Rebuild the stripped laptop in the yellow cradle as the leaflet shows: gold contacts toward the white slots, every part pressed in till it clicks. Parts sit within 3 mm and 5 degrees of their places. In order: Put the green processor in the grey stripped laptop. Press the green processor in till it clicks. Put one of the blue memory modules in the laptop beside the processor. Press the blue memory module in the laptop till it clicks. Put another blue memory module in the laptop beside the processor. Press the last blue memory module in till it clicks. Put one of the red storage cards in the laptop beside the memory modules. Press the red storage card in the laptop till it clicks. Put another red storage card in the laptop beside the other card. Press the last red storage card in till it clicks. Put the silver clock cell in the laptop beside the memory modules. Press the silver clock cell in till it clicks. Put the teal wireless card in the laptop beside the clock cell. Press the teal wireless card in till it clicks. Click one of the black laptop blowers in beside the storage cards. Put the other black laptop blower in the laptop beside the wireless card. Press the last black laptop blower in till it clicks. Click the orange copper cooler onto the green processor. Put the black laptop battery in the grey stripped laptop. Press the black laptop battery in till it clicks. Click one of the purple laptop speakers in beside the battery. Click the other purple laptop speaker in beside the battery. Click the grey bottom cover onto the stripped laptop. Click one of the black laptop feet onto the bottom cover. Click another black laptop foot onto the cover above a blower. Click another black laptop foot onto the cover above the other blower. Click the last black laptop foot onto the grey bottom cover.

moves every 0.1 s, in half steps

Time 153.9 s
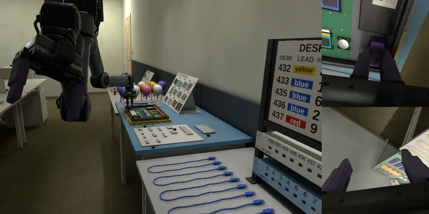C514 R453528348508574433561549562094e430552446 L445615688501600501404501473023e412551604

L500514500
L500508500
L500504500
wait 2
L500508500
L500514500
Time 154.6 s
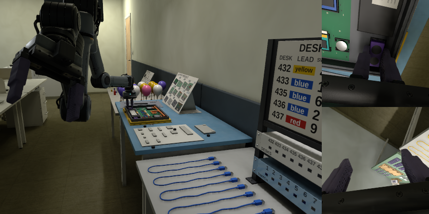C514 R453528348508574433561549562094e430552446 L445617688501600501404501473023e413551604

L499518498
L499520498
hold
hold
L500508500
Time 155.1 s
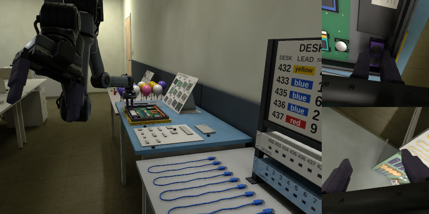C514 R453528348508574433561549562094e430552446 L445617688501600501404501473023e413551604

L500498500
L500496500
hold
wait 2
L500498500500500500510
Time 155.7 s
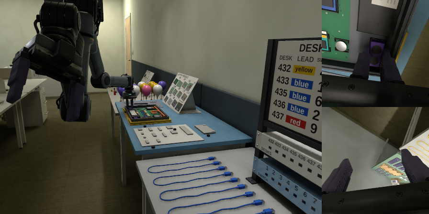C514 R453528348508574433561549562094e430552446 L445617688501600501404501473023e413551604

L500500500500500500506
hold
hold
hold
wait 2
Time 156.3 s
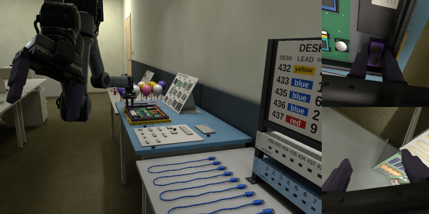C514 R453528348508574433561549562094e430552446 L445617688501600501404501473029e413551604

L500492500498500501500
L500482500498500501505
L500464500
L500454500498500501500
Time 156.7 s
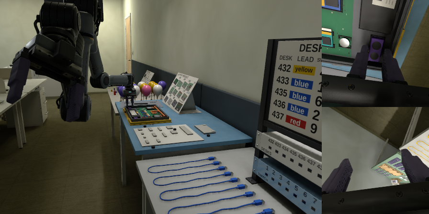C514 R453528348508574433561549562094e430552446 L445612688501600500404501473034e412551604

L500462500
L500476500
L502488499
hold
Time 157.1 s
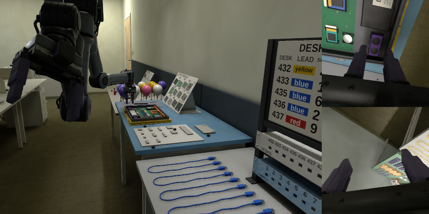C514 R453528348508574433561549562094e430552446 L445607688500600500404500473034e410551605

L500500500
hold
hold
B501506500
B503518500
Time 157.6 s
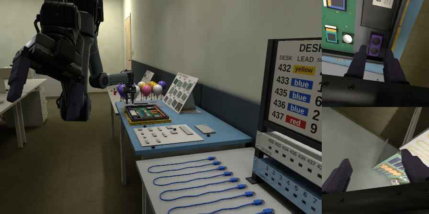C514 R453528349508574433561549562094e430552447 L445607688500600499404500473034e410551606

B504532500
B505544500
B506552500
B507558500
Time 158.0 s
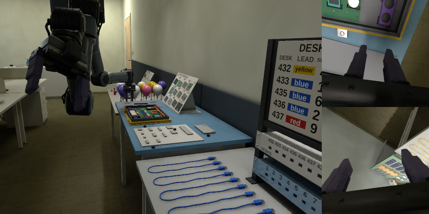C514 R449528370508574433561549562094e427552464 L441607709500600500404500473034e407551624

B508561500
B508560500
B507557500
B506551500
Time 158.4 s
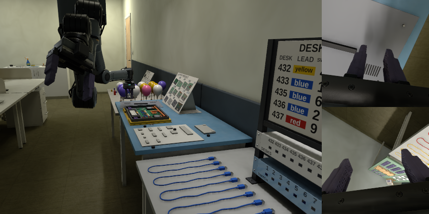C514 R446528396508574433561549562094e424552491 L438607736500600500404500473034e403551650

B505543500
B504532500
B503519500
hold
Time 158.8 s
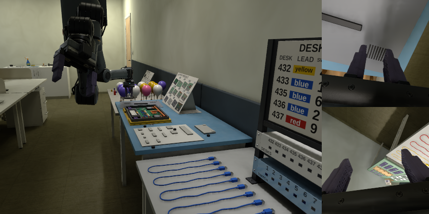C514 R444529409508574433561549562094e421552506 L436607748500600500404500473034e401551665

hold
hold
hold
hold
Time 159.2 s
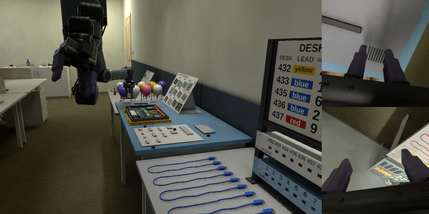C514 R444528408508574433561549562094e421552506 L436607747500600500404500473034e401551665

hold
hold
L503500500500506500500
L510500500500518500500
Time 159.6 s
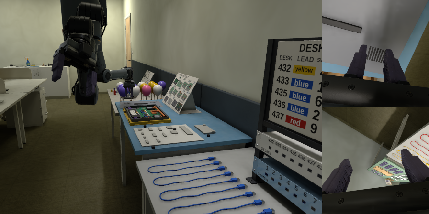C514 R444528408508574433561549562094e421552506 L436607747500600500403500477034e401551665

L522502499500540500500
L534504500500564500500
L544504500500584500500
L550502501500596500500
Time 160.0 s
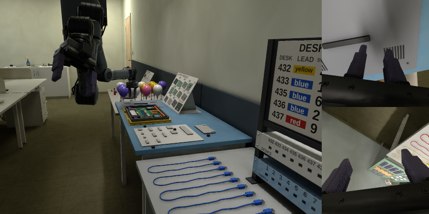C514 R444528408508574433561549562094e421552506 L445608747500600500404500529034e404550666

L553502502502602499500
L553504502500602497500
L552504500499598498500
L549504500500592500500
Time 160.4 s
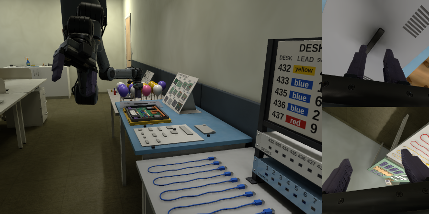C514 R444528408508574433561549562094e421552506 L456609747500600500452500588034e408548670

L537512500500574500500
L524522500500552500500
L514522500499528498500
L506516501
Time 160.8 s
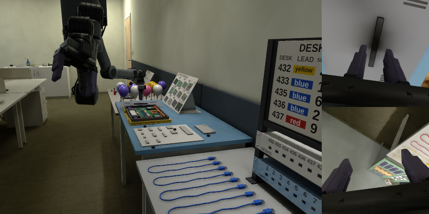C514 R444528408508574433561549562094e421552506 L461613747500600499484501599034e410546674

L501508502502500499500
hold
hold
hold
L500506500
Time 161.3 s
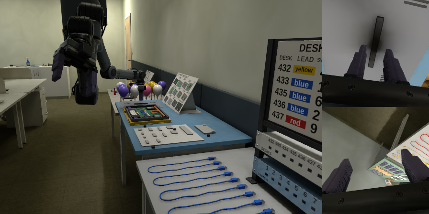C514 R444528408508574433561549562094e421552506 L461613747500600500483500599034e410546674

L499512498
L499522498
L502530499
L502532499
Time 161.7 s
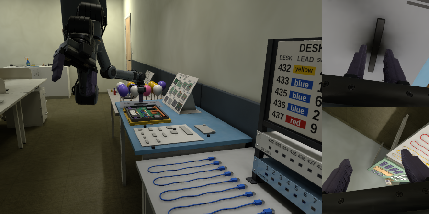C514 R444528408508574433561549562094e421552506 L461618747500600500483500599034e410546675

L500526500
L500516500
L500508500
hold
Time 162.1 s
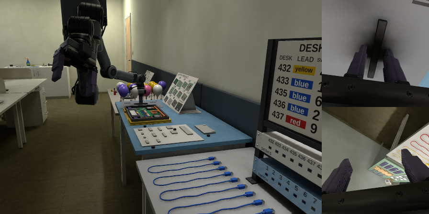C514 R444528408508574433561549562094e421552506 L461622747500600500483500599034e410545676

hold
L500500500500500500474
hold
L500500500
hold
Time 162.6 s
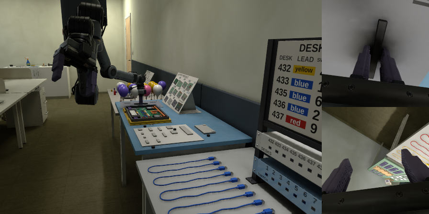C514 R444528408508574433561549562094e421552506 L461622747500600500483500599015e410545676

hold
hold
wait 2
L500492500
L500482497
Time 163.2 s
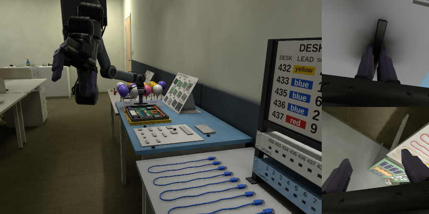C514 R444528408508574433561549562094e421552506 L461622747500600500483500599014e409546676

L503458490500506500500
L505436479500512500500
L509436457500522500500
L511450433498532501500
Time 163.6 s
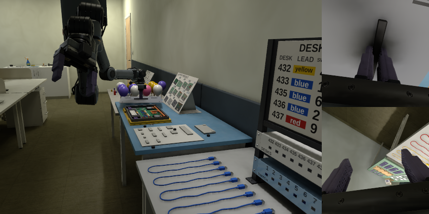C514 R444528408508574433561549562094e421552506 L462609740500600500496500600014e409548670

L514472416498538501500
L515488411500542500500
L515498408500546500500
L518500408498546501500
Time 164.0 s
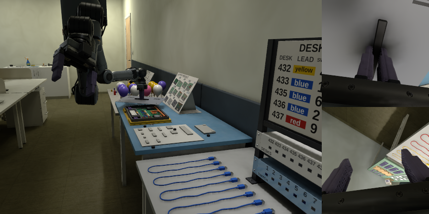C514 R444528408508574433561549562094e421552506 L465607720500600500529500596014e407552656

L519498410497544500500
L517498410499544498500
L515500408500544500500
L517500410500544500500
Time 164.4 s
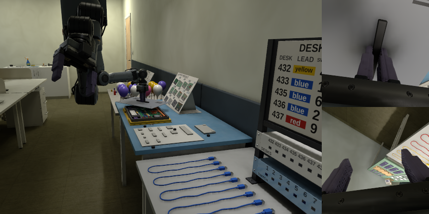C514 R444528408508574433561549562094e421552506 L469607699500600500560500580014e403554645

L518498411500544500500
L517498410498542501500
L515500408498544501500
L517498410499544498500
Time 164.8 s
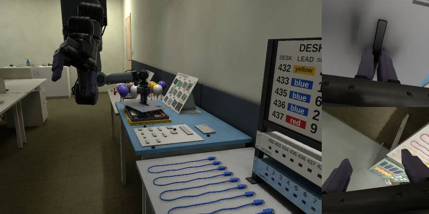C514 R444528408508574433561549562094e421552506 L472606679500600500583500555014e399554637

L516498412499542498500
L515500418500540500500
L512502435498532501500
L509504454498522501500
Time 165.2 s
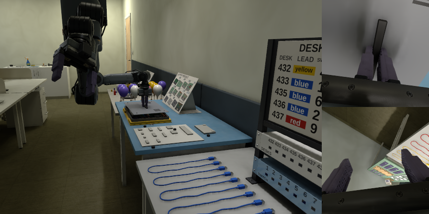C514 R444528408508574433561549562094e421552506 L475607663500600500595500531014e396554633

L506508474500512500500
L501510492500506500500
L498506501
L500502500
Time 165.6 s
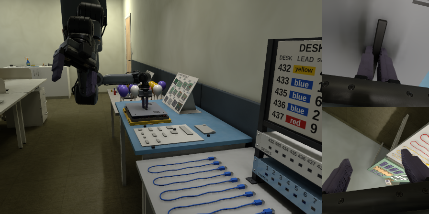C514 R444528408508574433561549562094e421552506 L475609661500600500596500526014e395554634

hold
hold
hold
L501502502
L502506499
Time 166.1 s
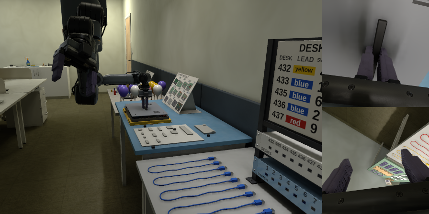C514 R444528408508574433561549562094e421552506 L475609661500600500596500527014e395554635

L500508500
L498510501
L500510503
L501508502
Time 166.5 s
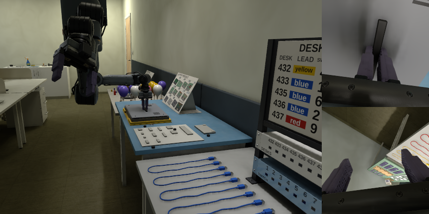C514 R444528408508574433561549562094e421552506 L475612661500600500596500527014e394554637

L502506499
L502504499
L500502500
hold
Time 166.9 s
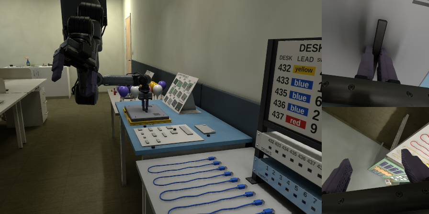C514 R444528408508574433561549562094e421552506 L476613661500600500596500527014e394554639

hold
L500508500
L500516500
L500520500
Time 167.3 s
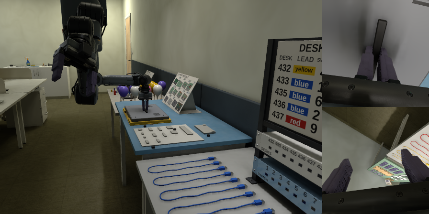C514 R444528408508574433561549562094e421552506 L476613661500600500596500527014e394554639

L500524500
L500524500
hold
hold
L500508500
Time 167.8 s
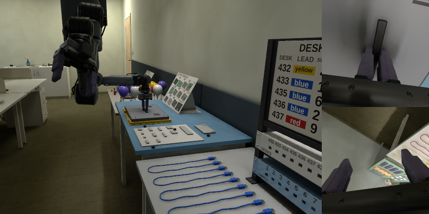C514 R444529408508574433561549562094e421552506 L476613661499600500596501527014e394554639

L500496500
L500494500
hold
hold
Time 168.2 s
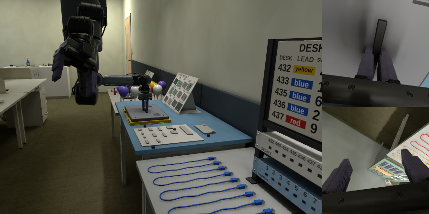C514 R444528408508574433561549562094e421552506 L476613661500600500596501527014e394554639

hold
L500496500502500499510
L500498500500500500507
hold
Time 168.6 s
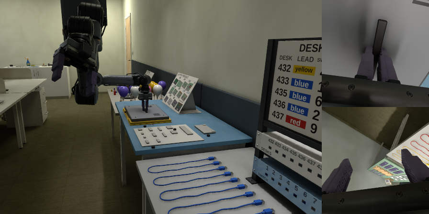C514 R444528408508574433561549562094e421552506 L476613661500600500596500527014e394554639

hold
hold
hold
hold
hold
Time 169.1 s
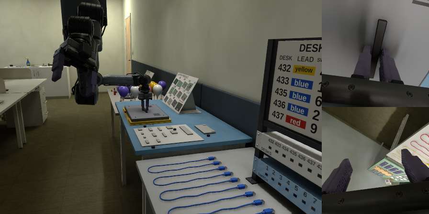C514 R444528408508574433561549562094e421552506 L476613661500600500596500527021e394554639

L502490499
L501478494500500500509
L501466477
L502462454
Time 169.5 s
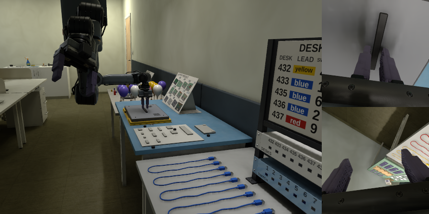C514 R444528408508574433561549562094e421552506 L476608659500600500596500527021e395554634

L504476423
L508492398
L507498387500498500500
L507500379
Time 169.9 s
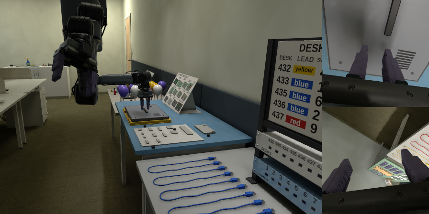C514 R444528408508574433561549562094e421552506 L477605635500600500596500528030e392553632

L506500378
L508502381
L509510385
L509518395
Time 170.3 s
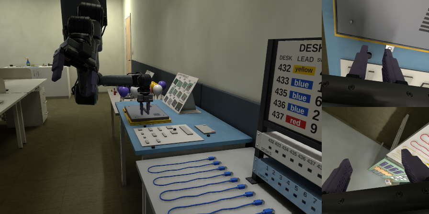C514 R444528408508574433561549562094e421552506 L479606609500600500596500528030e395554634

L504530423
L503538453
L502530479
L503516493
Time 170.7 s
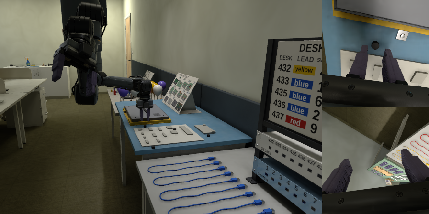C514 R444528408508574433561549562094e421552506 L479613600500600500596500528030e401554637

L500508500
hold
hold
hold
L502504499
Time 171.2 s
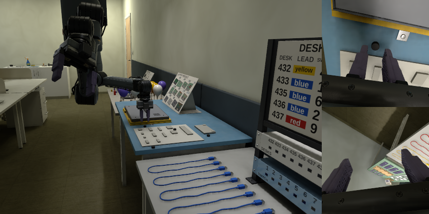C514 R444528408508574433561549562094e421552506 L479614600500600500596500528030e401554638

L500510500
L501522502
L501532502
L500532500
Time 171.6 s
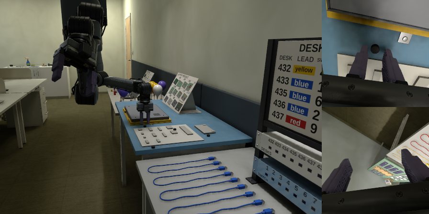C514 R444528408508574433561549562094e421552506 L479618600500600500596500527030e403554640

L500526500
L500518500
L500508500
hold
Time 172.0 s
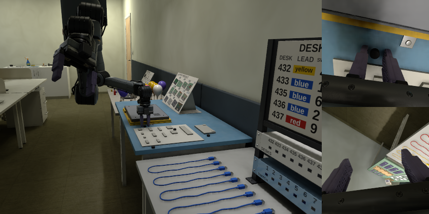C514 R444528408508574433561549562094e421552506 L479622600500600500596500528030e404553642

hold
L500500500500500500484
hold
hold
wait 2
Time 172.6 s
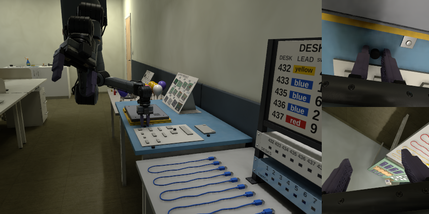C514 R444528408508574433561549562094e421552506 L479622600500600500596500528018e404553642

hold
hold
hold
L500490500500500500496
L498476501
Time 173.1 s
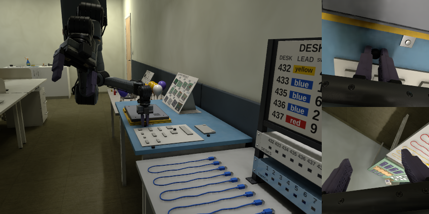C514 R444528408508574433561549562094e421552506 L479621600500600500596500528017e404553642

L489452513
L475434527
L454434550500500500500
L437446567e413496461
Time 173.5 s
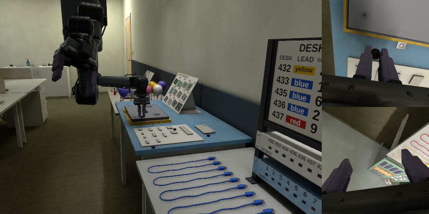C514 R444528408508574433561549562094e421552506 L472607608501600499596500527017e392554636

L437470567
L449492556501502502500
L471502535
L488506514
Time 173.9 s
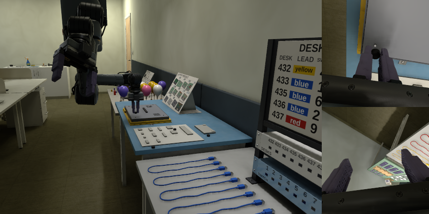C514 R444528408508574433561549562094e422552506 L463605618500600499596500527017e379553632

hold
hold
hold
L501502502500500500490
L501506502
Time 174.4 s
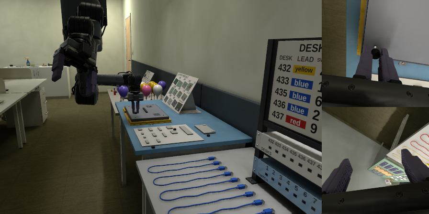C514 R444528408508574433561549562094e421552506 L463606618500600499596500527017e379553633

L500512500502500499500
L498518501
L500520503
L500518500
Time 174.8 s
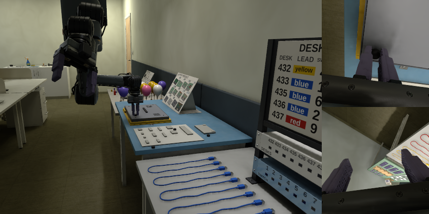C514 R444528408508574433561549562094e421552506 L463610618500600500596500527016e380553638

L500516500
L500514500
L500510500
hold
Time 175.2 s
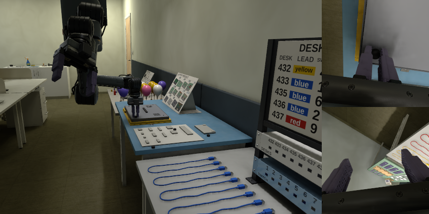C514 R444528408508574433561549562094e421552506 L463612618500600500596500527016e380553641

L500502500
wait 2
L500508500
L500512500
L500514500
L500516500
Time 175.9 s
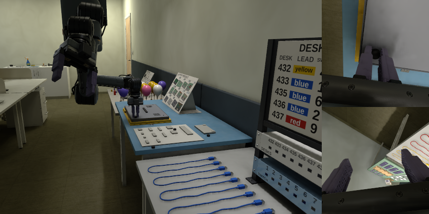C514 R444528408508574433561549562094e421552506 L463613618500600500596500527016e381553641

hold
hold
L500506500
L500498500
L500496500
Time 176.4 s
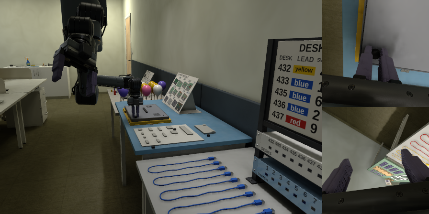C514 R444528408508574433561549562094e421552506 L463613618500600500596500527016e380553641

hold
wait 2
L500498500500500500510
L500498500500500500508
hold
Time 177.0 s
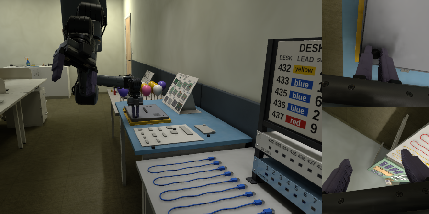C514 R444528408508574433561549562094e421552506 L463613618500600500596500527019e380553641

L500500500
L500502500
hold
hold
hold
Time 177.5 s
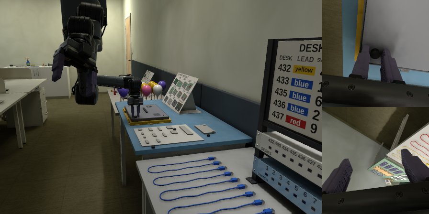C514 R444528408508574433561549562094e421552506 L463612618500600500596500527025e380553641

L500490500500500500505
L500478500
L502474499
L500478500
